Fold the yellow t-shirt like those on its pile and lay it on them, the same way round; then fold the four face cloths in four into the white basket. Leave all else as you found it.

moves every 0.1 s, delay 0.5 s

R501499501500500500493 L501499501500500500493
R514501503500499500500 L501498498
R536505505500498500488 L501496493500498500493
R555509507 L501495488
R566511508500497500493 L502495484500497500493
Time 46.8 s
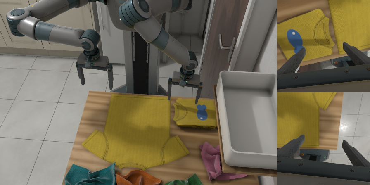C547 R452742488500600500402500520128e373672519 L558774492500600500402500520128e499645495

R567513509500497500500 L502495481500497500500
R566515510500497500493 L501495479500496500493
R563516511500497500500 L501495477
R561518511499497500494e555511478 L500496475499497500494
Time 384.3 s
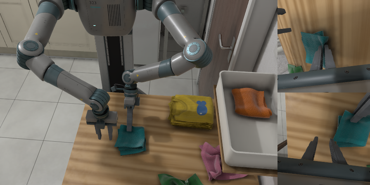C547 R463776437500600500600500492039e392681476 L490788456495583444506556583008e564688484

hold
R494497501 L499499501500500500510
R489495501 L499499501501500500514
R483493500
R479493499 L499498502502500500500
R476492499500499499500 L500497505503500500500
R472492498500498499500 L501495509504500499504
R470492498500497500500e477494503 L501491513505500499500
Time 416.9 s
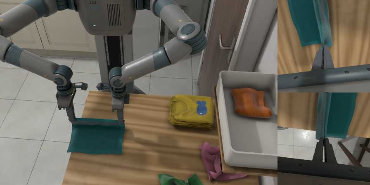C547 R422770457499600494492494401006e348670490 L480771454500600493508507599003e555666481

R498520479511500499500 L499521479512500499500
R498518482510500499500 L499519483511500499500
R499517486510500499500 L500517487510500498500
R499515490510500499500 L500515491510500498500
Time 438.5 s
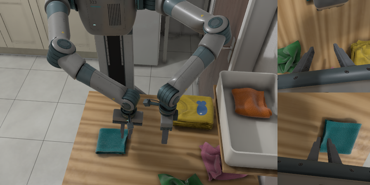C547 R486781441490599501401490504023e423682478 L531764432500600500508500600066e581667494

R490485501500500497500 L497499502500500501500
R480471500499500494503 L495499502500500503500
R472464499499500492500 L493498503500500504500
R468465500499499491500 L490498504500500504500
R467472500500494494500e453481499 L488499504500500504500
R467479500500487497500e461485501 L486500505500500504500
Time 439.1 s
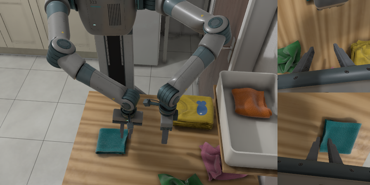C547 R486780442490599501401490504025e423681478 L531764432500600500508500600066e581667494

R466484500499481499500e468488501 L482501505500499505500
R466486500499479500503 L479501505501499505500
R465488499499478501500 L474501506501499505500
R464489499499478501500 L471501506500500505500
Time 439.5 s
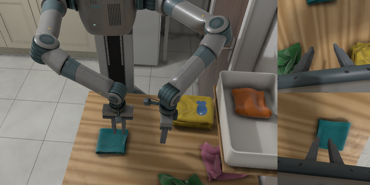C547 R478770441498600500400498504028e408674476 L528764432495600500508501600066e582667495

R464491499499478501500 L469502507500500505500
R464492499499478501500 L468503507500500505500e488504492
R465493499498478501500e471496505 L467504507500499505500e486505491
R465494499498478501503e472495506 L466504507500499504500
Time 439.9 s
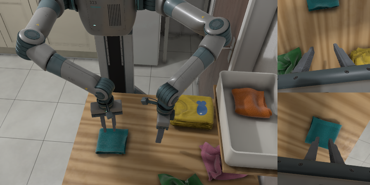C547 R467765441500600498401500484031e396669476 L523765433490600500507500600066e582669495

R466495499498478501500 L466504507500499504500
R466496499499478501500 L467504507500500505500
R467498499499477501500 L468505507500500505500
R468499500499477501500 L469507507500500505500
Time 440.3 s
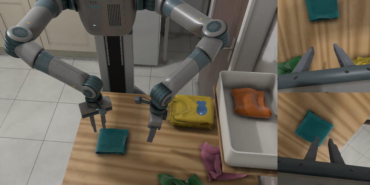C547 R456762440500600497408499460031e385667478 L513766435485599501507501600066e580671493

R469499500499477502500 L469509507501499504500
R470500500498477502500 L469510506501499504500
R470499500498477502500 L468511506500499504500e482512490
R470500500498477502500 L469514506500500504500e482511491
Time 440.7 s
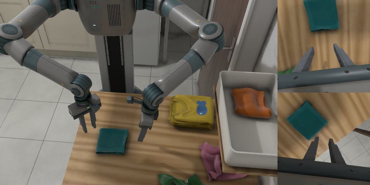C547 R445761439500600495421497439034e375665480 L503767437480598500506501600066e576672490

R470500500499477502500 L469515506500500504500
R471501500499477502500e482499508 L468517506500500505500
R472501500499477502500e482501508 L468518506500499505500
R473501500498478502503e481500509 L468519506500499505500
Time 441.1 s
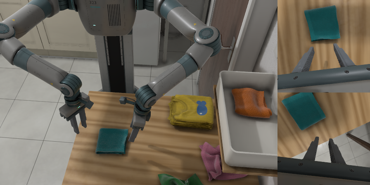C547 R435761438500600493440495420034e366666482 L492770438475597501505500600066e572675488

R473501500498477502500 L467520506500499504500
R474501500498479502500 L468520506500500504500
R482501500499484502500 L477514505
R490500501 L488508503
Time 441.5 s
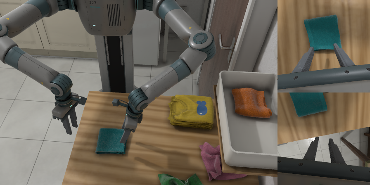C547 R425761438500600492463492407034e358666485 L482776440471596501505500600066e567679485

hold
L500500501
hold
hold
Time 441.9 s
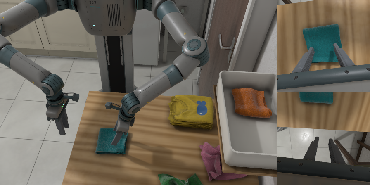C547 R417762437500599490487490401034e351665489 L472783441467594501505500600066e561684483

hold
hold
hold
hold
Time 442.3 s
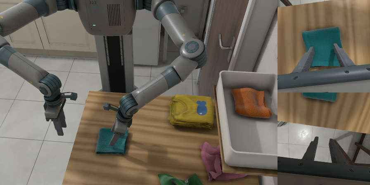C547 R415762437499599490492490401037e350666490 L470784441466594501505500600066e559686482

R501499501 L501499502
hold
R501499501
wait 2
L499503501
L497507501
L496511502
L495513502
L495513502
L495512502
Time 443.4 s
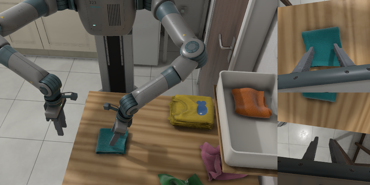C547 R415762437499599490492490401037e350666490 L470784442466594501505500600066e560686482

L496508501
hold
hold
L499503502500500500490
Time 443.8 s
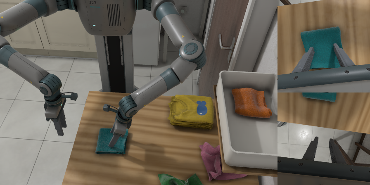C547 R415762437499599490492490401037e350666490 L469787442466594501505500600066e558689482

L499503502500500500490
hold
hold
L500503502500500500490
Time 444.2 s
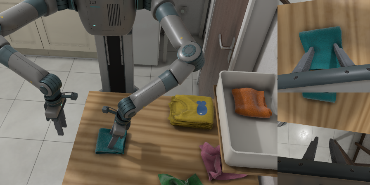C547 R416762437499599490492490401037e350666489 L468789442466594501505501600066e557690482

L500503502501500500490
Le496503499
hold
L500503502500500500490
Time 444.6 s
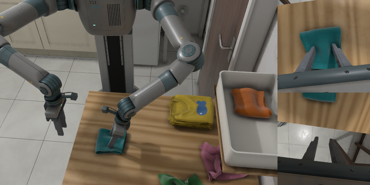C547 R415762437499599490492490401037e350666489 L468790442466594501505501600056e557691482

L500503502500500500490
L500503502500500500490
hold
hold
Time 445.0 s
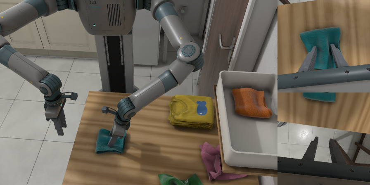C547 R415762437499599490492490401037e350666489 L468790442466594502505500600047e557691481

hold
L501503502500500500490
hold
hold
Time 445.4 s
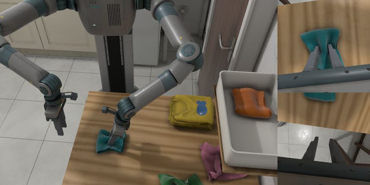C547 R415762437499599490492490401037e350666489 L467789442466594501505500600030e556690481

hold
L501504502500500500490
L501504502500500500490
L501504502500500500491
hold
L501504502501500499492
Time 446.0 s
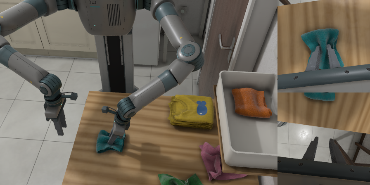C547 R415762437499599490492490401037e350666489 L467789442466594501505501600023e557690481

L501504502501500499492
L501504502501500499492
hold
hold
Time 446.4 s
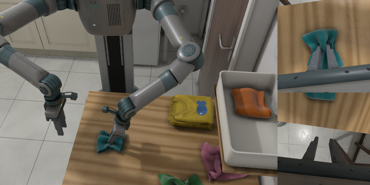C547 R415762437499599490492490401037e350666489 L467789442465594501505501600017e557690481

hold
hold
hold
hold
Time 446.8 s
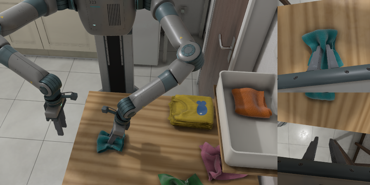C547 R415762437499599490492490401037e350666489 L467789442466594501505500600016e557690481

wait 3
L502496502
L502488501
L503479501
L503472501e506483501
L503466501e505480500
L503463501e506479501
L504460499e507478502
L505457498e508478503
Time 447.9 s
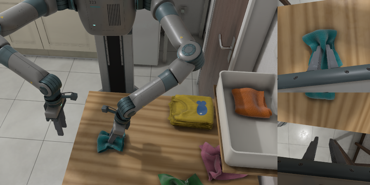C547 R415762437499599490492490401037e350666489 L468788442466594502505500600016e557689481

L507454498e507475503
L507454498
L505466500500500500500
L503480500
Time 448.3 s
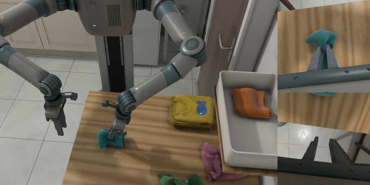C547 R415762437499599490492490401037e350666490 L469777442466594501505500600016e559683482

hold
hold
hold
hold
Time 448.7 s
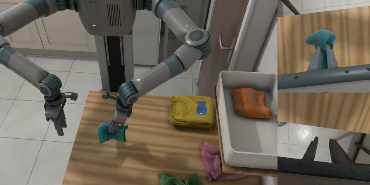C547 R415762437499599490492490401037e350666490 L471763441466594501505500600016e562675483

hold
hold
hold
hold
hold
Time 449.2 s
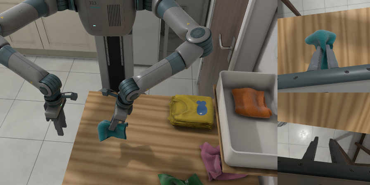C547 R415762437499599490492490401037e350666490 L471760441466594502505500600016e563672484

hold
L508482498500493499500
L517465494500486498500
L525450491500480497500e514465510
L528447491500479497500e515463512
L530447490500478496500e512463512
L530449489501478496500e512467513
L531450488501477496500e511467514
L532451487501477496500e509468514
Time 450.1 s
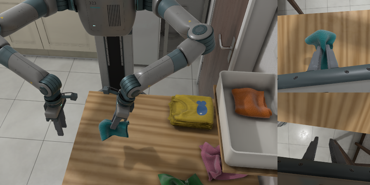C547 R415762437499599490492490401037e350666490 L474754439467594499496500600016e565669485

L533452487500477496500e508470514
L534453487500478496500e506472513
L534455487500478496500e505474513
L535456487500478496500e504475512
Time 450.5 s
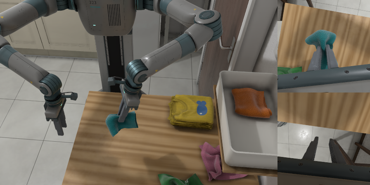C547 R415762437499599490492490401037e350666490 L483737436472596492473500596016e570657489

L536458486500477496500e502477511
L537460486500477496500e501479510
L537462486500477496500e499481509
L538463485500478496500e498482508
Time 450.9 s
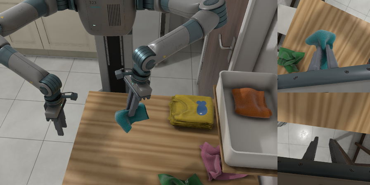C547 R416762437499599490492490401037e350666490 L494722431478597486450501587015e574647494

L538464484499482497500e499484508
L539465484498486497500
L541465483498488498500
L542464481498489498500
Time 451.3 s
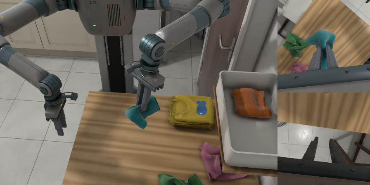C547 R415762437499599490492490401037e350666490 L506709427486597482430503572015e576639499

L543464480497490498500
L544465479497490498500
L545465478497490498500e494492501
L546467478497490498500e492492499
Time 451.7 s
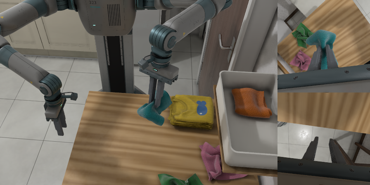C547 R415762437499599490492490401037e350666490 L519698421493598480418506557015e576633502

L547469479497490498500e491494498
L548472480497490498500e491497496
L549476481497489498500e491499494
L550480482497489498500e491501493
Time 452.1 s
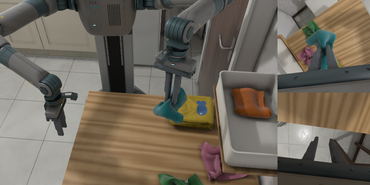C547 R416762437499599490492490401037e350666490 L533687415496597477413508548015e577631504

L551485483497490497500e491503493
L552489485497490498500e493506493
L555493487495491499500e501508496
L559496488493491501500e508511499
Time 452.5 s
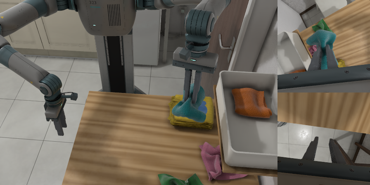C547 R416762437499599490492490401037e350666490 L548677408500597474408510539015e576629505

L565498489492492502500e512513500
L568499489492492502500
L567499490492492502500
L563499491491492502500
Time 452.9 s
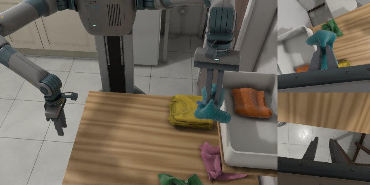C547 R416762437499599490492490401037e350666490 L565672402504596472405512529015e574629503

L553499492491492502500
L543500494492492502500
L530508495495494502500
L520519496498496501500
